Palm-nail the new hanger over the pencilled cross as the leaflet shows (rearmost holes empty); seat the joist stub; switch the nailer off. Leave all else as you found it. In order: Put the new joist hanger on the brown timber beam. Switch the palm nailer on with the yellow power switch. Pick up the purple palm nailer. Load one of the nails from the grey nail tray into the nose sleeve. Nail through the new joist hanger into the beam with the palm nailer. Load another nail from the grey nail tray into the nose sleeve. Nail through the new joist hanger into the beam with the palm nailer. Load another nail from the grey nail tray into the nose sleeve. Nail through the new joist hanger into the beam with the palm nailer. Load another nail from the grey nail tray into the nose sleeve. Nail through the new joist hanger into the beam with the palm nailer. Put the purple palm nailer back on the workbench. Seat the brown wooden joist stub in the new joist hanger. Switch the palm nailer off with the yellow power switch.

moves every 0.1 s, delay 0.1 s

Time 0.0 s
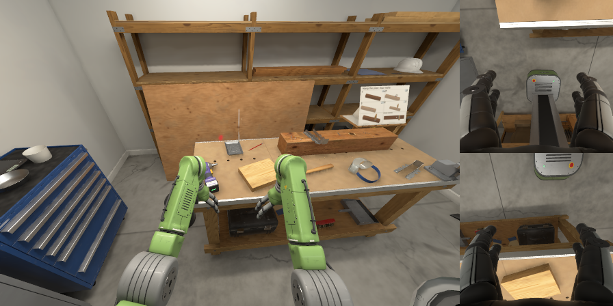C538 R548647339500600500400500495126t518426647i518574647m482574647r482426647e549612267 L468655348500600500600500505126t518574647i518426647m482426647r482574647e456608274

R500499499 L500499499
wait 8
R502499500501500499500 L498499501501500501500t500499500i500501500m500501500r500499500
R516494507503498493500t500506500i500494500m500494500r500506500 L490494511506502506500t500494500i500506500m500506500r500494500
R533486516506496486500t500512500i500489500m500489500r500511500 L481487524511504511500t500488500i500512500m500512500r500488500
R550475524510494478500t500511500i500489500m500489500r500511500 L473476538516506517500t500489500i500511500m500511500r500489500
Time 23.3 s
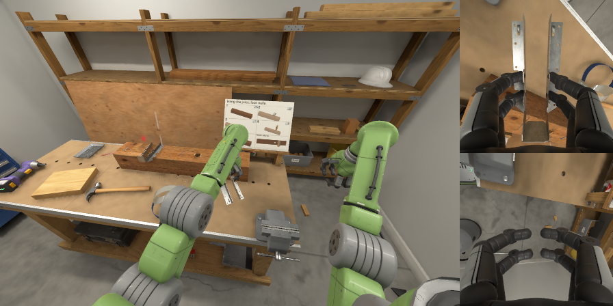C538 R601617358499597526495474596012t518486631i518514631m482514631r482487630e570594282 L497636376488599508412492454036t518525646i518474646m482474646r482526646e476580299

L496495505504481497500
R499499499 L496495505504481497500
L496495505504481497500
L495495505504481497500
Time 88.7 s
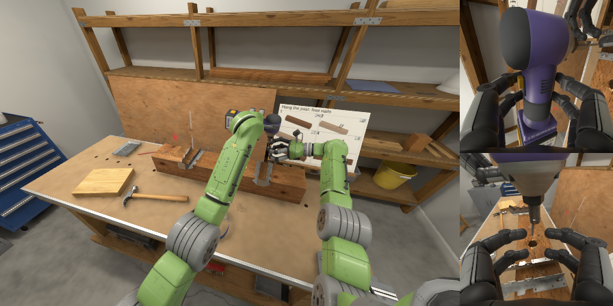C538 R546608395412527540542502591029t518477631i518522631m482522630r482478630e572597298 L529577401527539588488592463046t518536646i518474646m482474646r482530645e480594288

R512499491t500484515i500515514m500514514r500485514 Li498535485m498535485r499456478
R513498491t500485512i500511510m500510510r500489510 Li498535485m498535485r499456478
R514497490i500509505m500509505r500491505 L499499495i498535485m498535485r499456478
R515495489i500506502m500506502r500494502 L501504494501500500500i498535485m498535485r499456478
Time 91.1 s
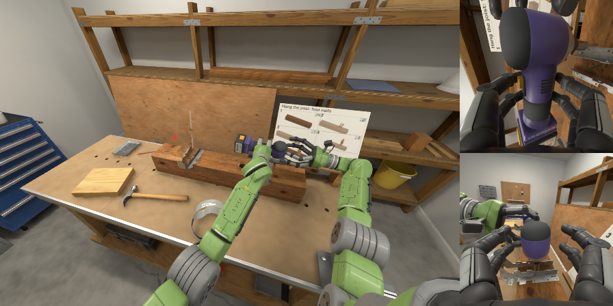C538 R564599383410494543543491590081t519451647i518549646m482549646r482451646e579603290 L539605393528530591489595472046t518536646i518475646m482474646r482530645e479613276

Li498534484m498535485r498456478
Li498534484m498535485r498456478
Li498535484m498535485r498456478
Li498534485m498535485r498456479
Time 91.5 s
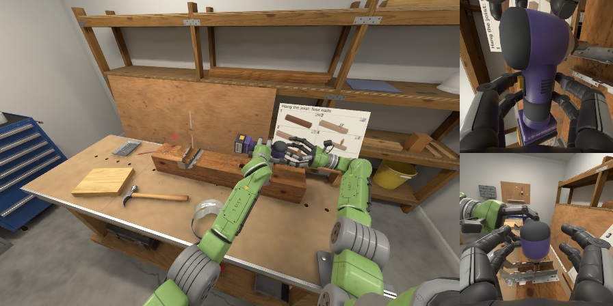C538 R563599384410494543543491590081t519451647i518549646m482549646r482451646e579603290 L539605393528530591489595472046t518536646i518475646m482474646r482530645e479613276

Rt500503500i500497500m500497500r500503500 Li498534485m498535485r498456479
R497499498m500496500 L496497498i498534485m498535485r498456479
R495500498501499500500t500502500i500498500m500498500 L494498499501499500500i498534485m498535485r498456479
R493504499t500501500i500497500m500497500r500503500 L492503499i498534485m498535485r498456479
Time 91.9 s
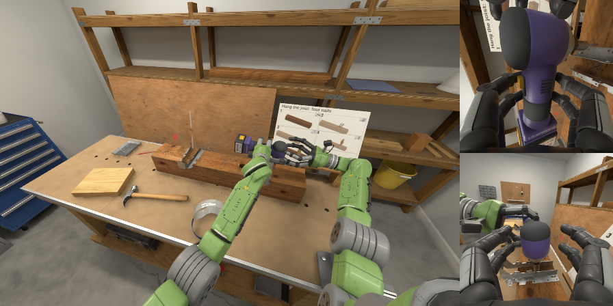C538 R563599384410494543543491590077t519453647i518547646m482547646r482453646e579603290 L539605393528530591489595472046t518536646i518475646m482474646r482530645e479613276

R493508500501499500500i500499500m500500501r500501500 L492506499501499500500i498534485m498535485r498456479
R495510499i500497500m500497500r500503500 L494508499i498535485m498535485r498456479
R497508498i500501500m500501500r500499500 L497505498i498534485m498535485r498456479
R498506498 L499502497i498534485m498535485r498456479
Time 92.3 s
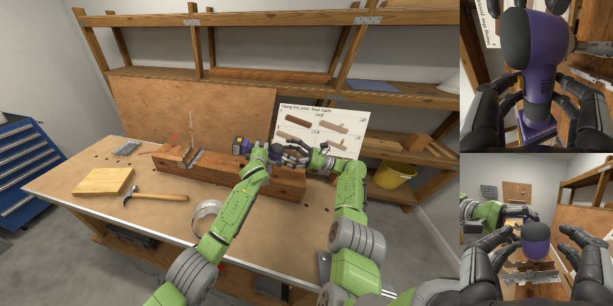C538 R561603384409494541542490590075t519454647i518545646m482545647r482455646e579604291 L536609394527529592489596473046t518536646i518475646m482474646r482531645e478615276

L499500497i498534485m498535485r498456479
R499500497 Li498534485m498535485r498456479
Li498534485m498535485r498456479
Li498534485m498535485r498456479
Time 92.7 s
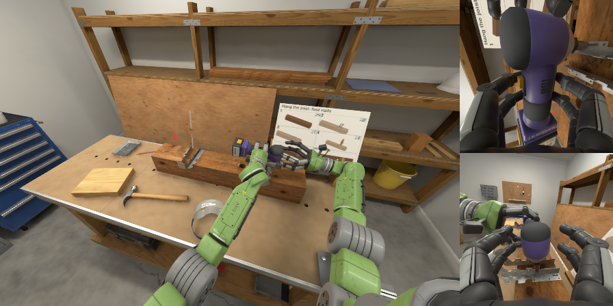C538 R561605385409494541542490590075t519454647i518546646m482546647r482454646e578604291 L536611394527529592489596473046t518536646i518475646m482474646r482531645e477616275

Li498534485m498535485r498456479
Li498534485m498535485r498456479
Li498534485m498535485r498456479
Li498534485m498535485r498456479
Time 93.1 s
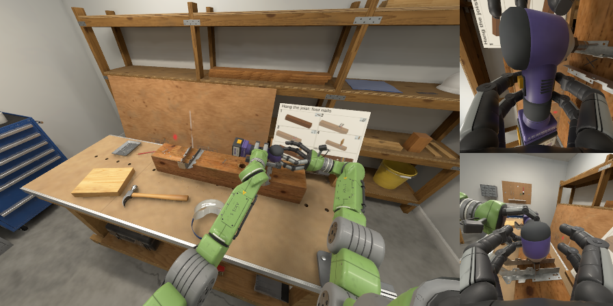C538 R561605385409494541542490590076t519454647i518546646m482546647r482454646e578605291 L536611394527529592489596473046t518536646i518475646m482474646r482531645e477616275

Li498534485m498535485r498456479
Li498534485m498535485r498456479
L499495497i498534485m498535485r498456479
Li498534485m498535485r498456479
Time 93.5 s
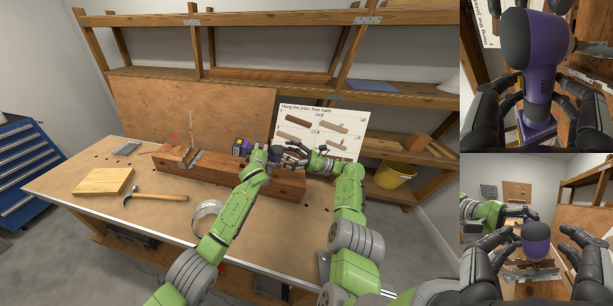C538 R561605385409494541542490590076t519454647i518546646m482546647r482454646e578605291 L536611394527529592489596473046t518536646i518475646m482474646r482531645e477616275

Li498534485m498535485r498456479
Li498534485m498535485r498456479
Li498534485m498535485r498456479
R495497499 Li498534485m498535485r498456479
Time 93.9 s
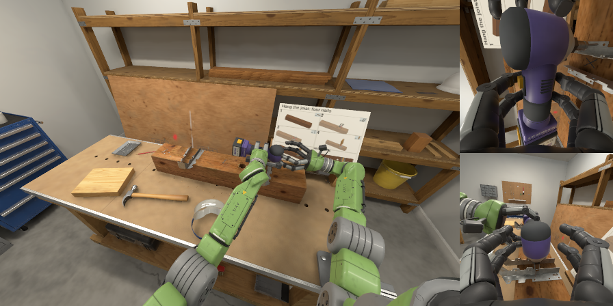C538 R561605385409494541542490590076t519454647i518546646m482546647r482454646e578605291 L537611394527529592489596473046t518536646i518475646m482474646r482531645e477616275

R490497501 L498495497i498534485m498535485r498456479
R485496504 L498494497i498534485m498535485r498456479
R481496505 L498494497i498534485m498535485r498456479
R481496505t500505496i500494495m500494495r500506495 Li498534485m498535485r498456479
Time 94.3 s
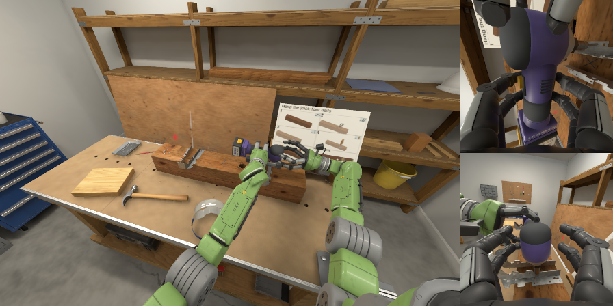C538 R559605386409494541542490590076t519454647i518546646m482546647r482454646e577605292 L536611394527529592489596473046t518536646i518475646m482474646r482531645e477616275

R485497504t500509490i500489487m500489487r500511487 Li498534485m498535485r498456479
R489497502t500512486i500487485m500487485r500513485 Li498534485m498535485r498456479
R494498499t500511489i500489490m500489490r500503498 Li498535485m498535485r498456479
R497498498t500508494i500489496m500502504r500498507 Li498535485m498535485r498456479
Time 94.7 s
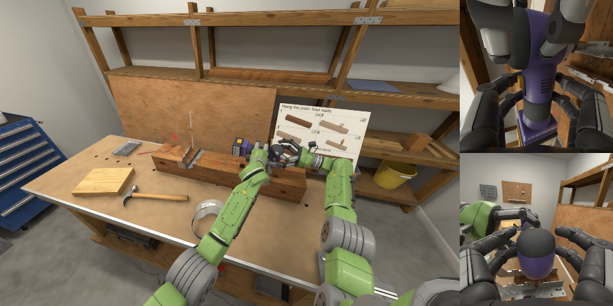C538 R552604389409494541542490590054t519464637i518534635m482537636r482462636e574605293 L537610394527529592489596473046t518536646i518475646m482474646r482530645e478616275

Ri500495499r500498507 Li498534485m498535485r498456479
Rt500498505i500495499 L498495497i498534485m498535485r498456479
Rt500499506i500491496m500484493r500517494 Li498534485m498535485r498456479
Rt500509501i500480490m500471484r500531486 Li498534485m498535485r498456479
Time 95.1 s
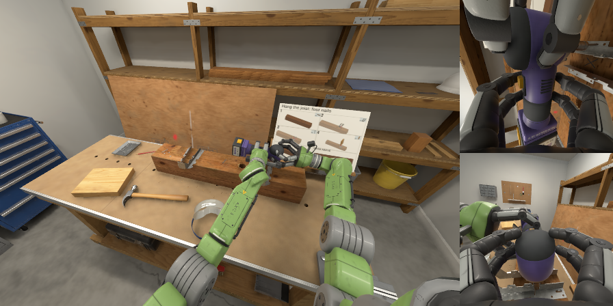C538 R552604389409494541542490590039t519471633i518525631m482539639r482459642e574605293 L536610394527529592489596473046t518536646i518475646m482474646r482531645e477616275

Rt500518493i500475485m500465478r500539479 L499495497500499499500i498534485m498535485r498456479
Ri500480489m500468482 Li498534485m498535485r498456479
Rt500507496i500486492m500473486r500537484 Li498533486m498535485r498456479
Rt500499501i500493497m500480491r500529490 Lt501471492i498533486m498535485r498456479
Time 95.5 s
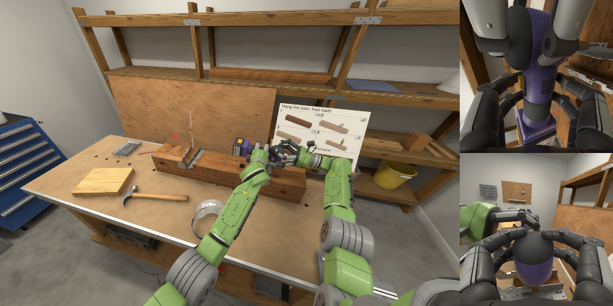C538 R551604389409494541541490590019t519480633i518514626m482531633r482460638e574605293 L537610394527529592489596473045t518537646i518475646m482474646r482531645e478616275

Rt500495502i500497499m500485494r500524493 Li498533486m498535485r498456479
Rt500499501i500494497m500481492r500528491 Li498533486m498535485r498456479
Rt500503499i500490495m500477489r500533488 Li498533486m498535485r498456479
Rt500506497i500488493m500474487r500535486 Li498533486m498534485r498456479
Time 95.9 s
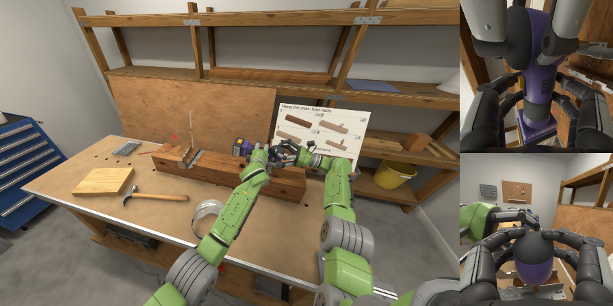C538 R551603389409494541541490590022t519477634i518515627m482532633r482460638e574605293 L537611394527529592488596473045t519536646i518475646m482474646r482531645e478616275

Rt499506498r500536486 Li498533486m498534485r498456479
Li498533486m498535485r498456479
R500501497m500474488 L496495499i498533486m498535485r498456479
R500502498i500488493 L496497500i498533486m498535485r498456479
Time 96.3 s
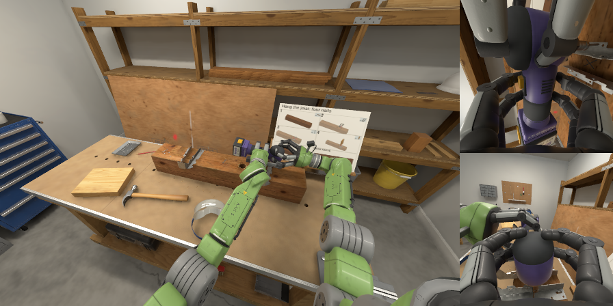C538 R551603389409494541541490590019t518479634i518514626m482532633r482460638e574605293 L537611394527529592488596473045t519536646i518475646m482474646r482531645e478616275

R500503499 L497497501i498533486m498535485r498456479
L497496500i498533486m498535485r498456479
Ri500489494r500535486 Li498533486m498535485r498456479
Rt500504498m500475488 Li498533486m498535485r498456479
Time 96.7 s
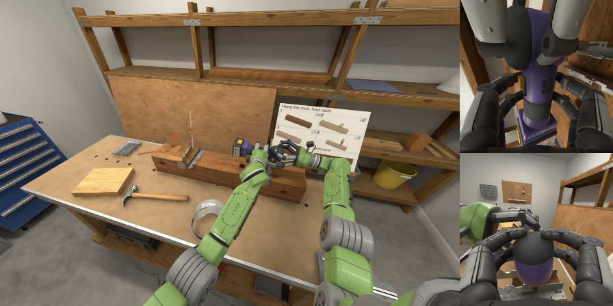C538 R551604390409494541541490591019t518479634i518514626m482532633r482460638e574605294 L537612394527529592488596473045t519536646i518475646m482474646r482531645e478616275

Li498533486m498535485r498456479
Rr500535487 Li498533486m498535485r498456479
Rt500503499m500475489r500534487 Li498533486m498535485r498456479
R501506497m500476489 L497498499i498533486m498535485r498456479
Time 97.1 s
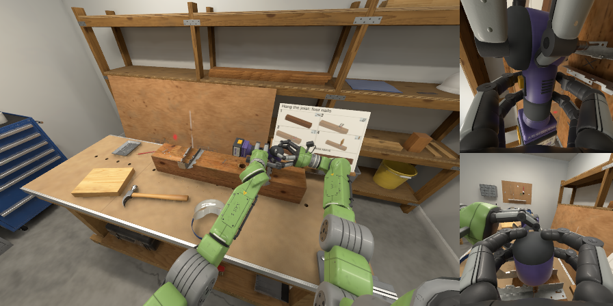C538 R551605390409494541541490591019t518479634i518514626m482532633r482460638e574605294 L537612394527529592488596473045t519536646i518475646m482474646r482531645e478616275

R501518498i500490495 L497506498i498533486m498535485r499456479
R501524498r500533488 L497507498i498533486m498535485r499456479
R501523498t500502499 Lt500471491i500536482m500537482r500458482
R502524500m500478490
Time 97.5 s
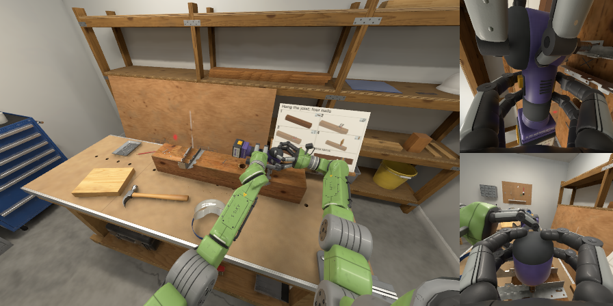C538 R551607391409493541541490590018t519480634i518513627m482531632r482459638e575606295 L537614395527529592488596473045t519536646i518475646m482474646r482530645e478617276

R503524502i500492495m500478491r500533489 L499499502500500499500
R503524503t499502499m500479491 L499499503
R502524502 L499499503
R501524501 L498499502
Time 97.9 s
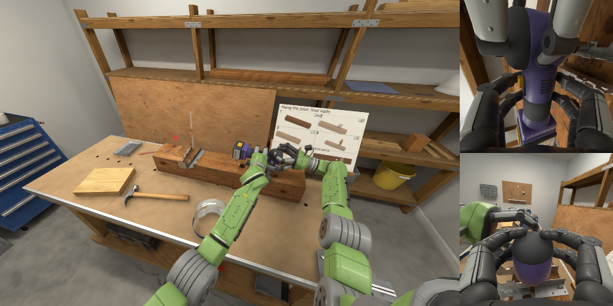C538 R552609392409493541541489590018t519479634i518513627m482530632r482458638e576606298 L537616396526529592488596473045t519536646i518475646m482474646r482531645e478618278

R501524500i500493495r500533489 L498498500
R501524499m500480491 L498498499
hold
Rm500479491
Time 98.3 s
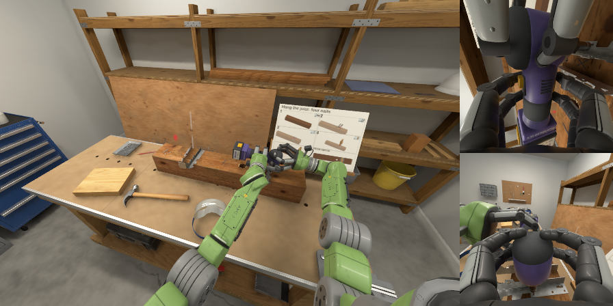C538 R552610392409493541541489590018t518478634i518513627m482530632r482458638e576606298 L537617396526529592488596473045t519536646i518475646m482474646r482531645e478618278

hold
hold
Ri500492495m500478490r500534488
hold
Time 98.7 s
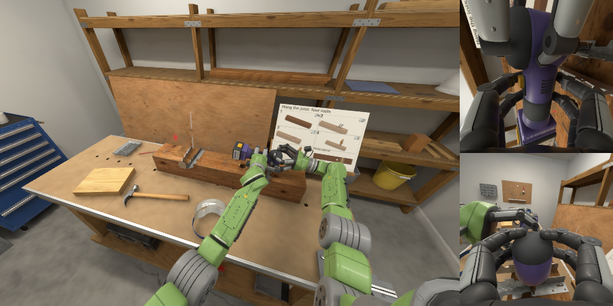C538 R552611392409493541541490590018t518478634i518512627m482530632r482458638e576607298 L537617396526529592488596473045t519536646i518476646m482474646r482531645e478618277

hold
L499493499
R502518499498501499500 L499494499499500497500
R501518500497501498500 L498495500498500497500
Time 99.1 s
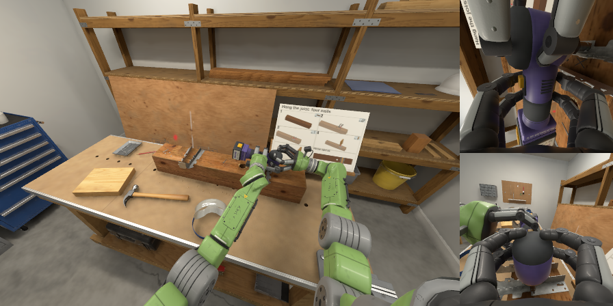C538 R552611392409493541541490590018t518478634i518512627m482530632r482458638e576607298 L537618396526529592487596473045t519537646i518476646m482474646r482531645e478618277

R501519501496500498500 L498496501497500496500
R501520501496500498500 L498498501497500496500
R501522501496501497500 L498499501497500496500
R501523501496501497500 L499499501496501496500
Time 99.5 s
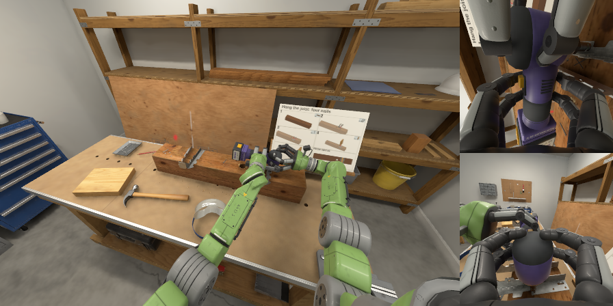C538 R551611393409496541541492591018t518478634i518512627m482530632r482458638e576606298 L537618397526532591489595470045t519537646i518476646m482474646r482531645e478617278

R502523501495500498500 L499500502496501496500
R502524502495500498500 L499500502496500496500
R503524502496501498500 L499500502
R503525501 L500500502499500497500
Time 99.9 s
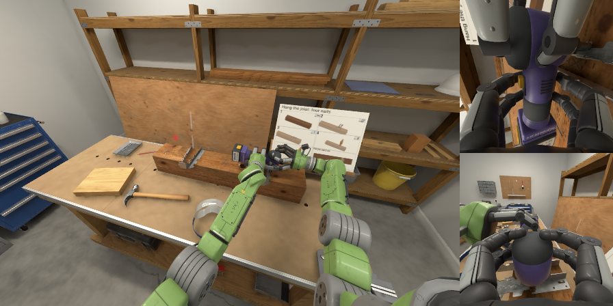C538 R551612394409500541541496591018t518478634i518512627m482530632r482458638e576605300 L537620398527536589492593465045t519536646i518476646m482474646r482531645e479616280

R503526500 L500500501
R504526500 L500500501
R504527500499500499500 L500501501
R504527500 L501501501
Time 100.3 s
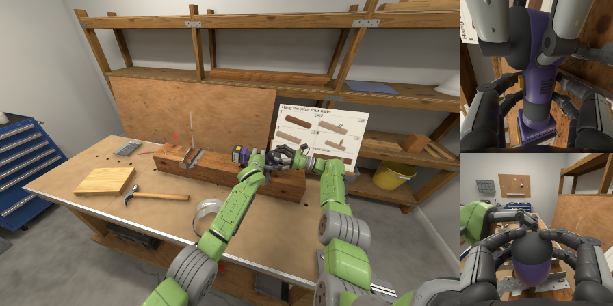C538 R551613395409501542542497591018t518478634i518512627m482529632r482457638e576605300 L537621398528537589493593464045t519536646i518475646m482474646r482531645e479616280

R504528499t500502500i500495496m500481492r500533490 L501501501
R504528500t500501500i500496497m500483493r500532491 L501502501
R504528500m500484493r500531491 L501502502
R505528501t499500501i500497498m500485494r500530492 L502502503
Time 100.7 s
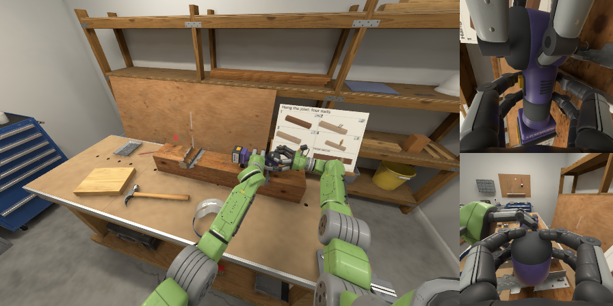C538 R551614395409501541541497591018t519477634i518511627m482529632r482456638e576605301 L537622398528537589493593464045t519536646i518475646m482474646r482531645e479617281

R505529501i500498498 L502502503
R505529501m500486494r500530492 L502503503
R505529501r500530492
R505529501 L502502503
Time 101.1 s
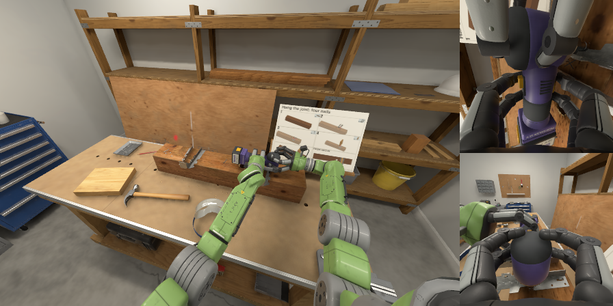C538 R551615395409501542542498591019t519476635i518512627m482528632r482456638e577605301 L537623398528537589493593463045t519536646i518475646m482474646r482531645e479617281

hold
hold
hold
hold
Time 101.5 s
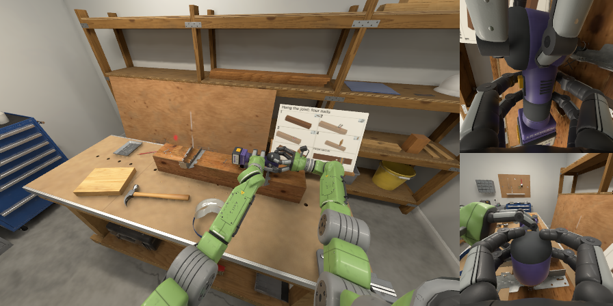C538 R551616395409501542542498591020t519476635i518512627m482528632r482456638e577605301 L537624398528537589493593463045t519536646i518475646m482474646r482531645e479617281

hold
hold
hold
hold
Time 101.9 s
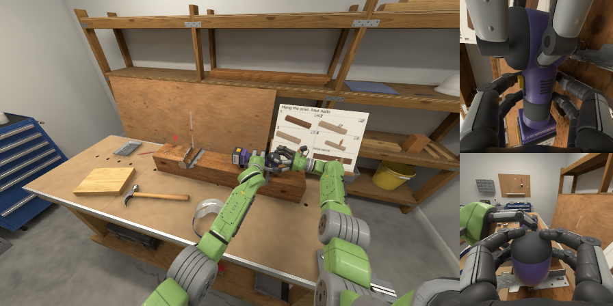C538 R551616395409501542541497591020t519476635i518512627m482529632r482456638e576605301 L537624398528537589493593464045t519536646i518475646m482474646r482531645e478617280

hold
hold
Rt500501500i500497497m500485494r500530492
Rt500505498i500492494m500480491r500535489
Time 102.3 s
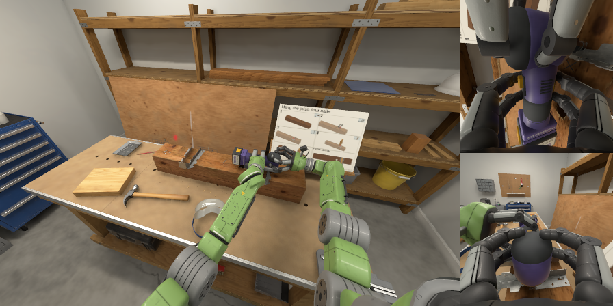C538 R551616395409501541541496591020t519477635i518512627m482529632r482457637e576605301 L537624398528536589494593464045t519536646i518475646m482474646r482531645e478617280

R502523497t500503499i500493495 L499497499
R501514496t499496505i500501504m500488500r500526497e499509495 L500493500
R501502496t499487509i500515513m500502509r500509506e498510493 L500487501
R501487496t499478511i500529518m500515513r500497509e498505494 L500477500
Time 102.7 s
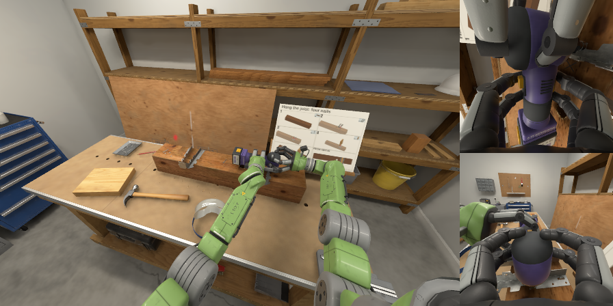C538 R551616395409502541541496591020t519477635i518513628m482530633r482458638e576606300 L537624398527536589494593464045t519536646i518476646m482475646r482531645e478617280

R498472496t500480507i500529514r500494507 L500465499
R496462496t500485502i500526507m500513505r500495504 L498459497
R495459497t500496501i500511502m500505502r500498501 L495460497
R493458502502499500500t500501499i500503500 L492456501
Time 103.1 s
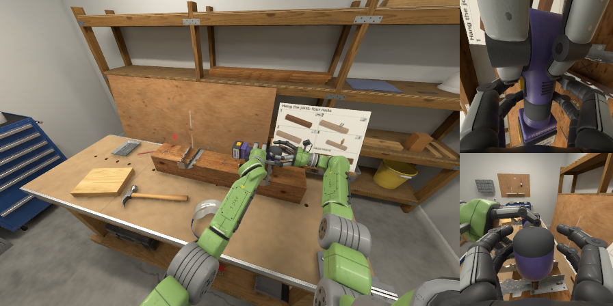C538 R551607392409502542542498591075t518453647i518544646m482545646r482452647e574605295 L536614397528536589494593464045t519537646i518476645m482475646r482532646e478613278

R492457506t500501500 L491454506501499500500
R491457508m500499500 L491455508
R491458508501500501500r500501499 L492455508501499500500
R491459507 L491456506
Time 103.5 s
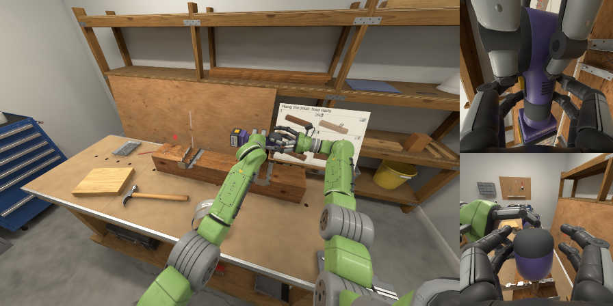C538 R548589396409502541541497591079t518453647i518547647m482547647r482452647e574598299 L534596400527536589494593465045t519537646i518476645m482475646r482532646e479605283

R492461505501499500500 L491459504501500501500
R493465503501499500500 L492463502501500501500
R493472502 L494469502501499500500
R495480501 L495478501
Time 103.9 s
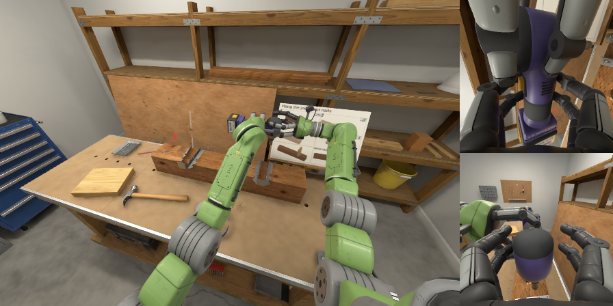C538 R545574399408501539539496592079t518453647i518547647m482547647r482453646e574590303 L531580403526535590493594466045t519537646i518476645m482475646r482532646e480596288

R498487500 L496485500
R505494496 L497491498
R513498491
R520499487
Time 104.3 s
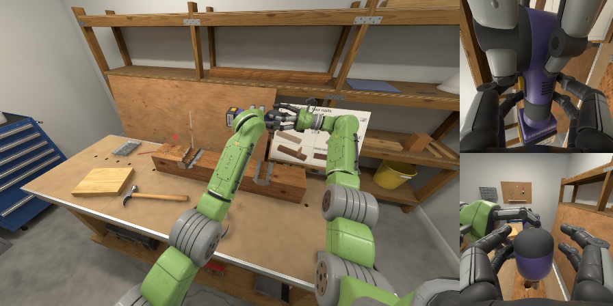C538 R545568400408501540540496592079t518453647i518547647m482547647r482453646e575586305 L530575405526534590494594466045t519537646i518476645m482475646r482532646e481593289

R523499485501500500500
R523499486
R519499488
R510499492 L498496497
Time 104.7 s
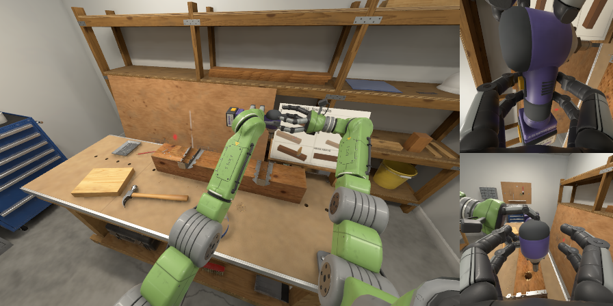C538 R555568396408500540540496592079t518453647i518547647m482547647r482453646e579587302 L530575405526534590494594466045t519537646i518476645m482475646r482532646e481593290

hold
hold
hold
hold
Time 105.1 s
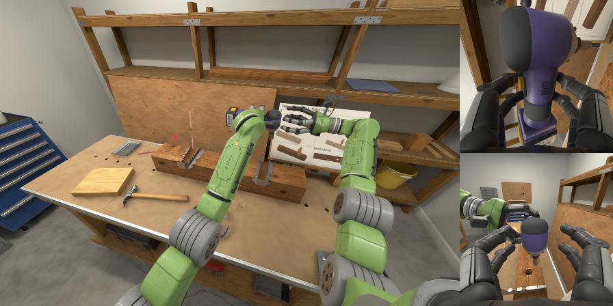C538 R558568394408500540540495592079t518453647i518547647m482547647r482453646e580586302 L530575405526534590494594466045t519537646i518476645m482475646r482532646e481593290

hold
L499496496
L499496496
hold
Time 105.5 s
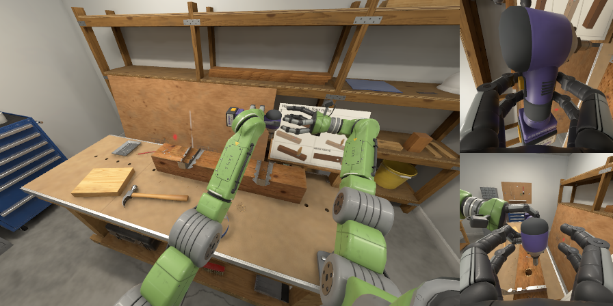C538 R558568394408500540540495592079t518453647i518547647m482547647r482453646e580586302 L530575405526534590494594466045t519537646i518476645m482475646r482532646e481593290

hold
R498498496
B501503501
B505510506
